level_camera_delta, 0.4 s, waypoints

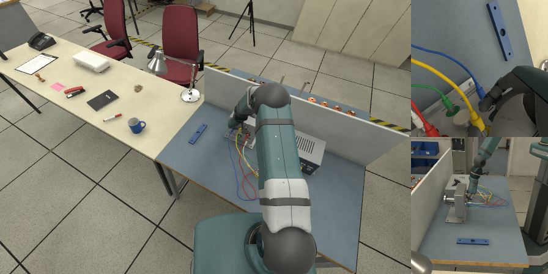R 202 842 671, 58 80 16, -77 48 41, 14, tips 18 26 107, 17 67 108, 6 43 73. Base. Camera 1010, 0 81 59, 100 0 0

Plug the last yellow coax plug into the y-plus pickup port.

R467473463500493500499t499501500i500500500m500500501
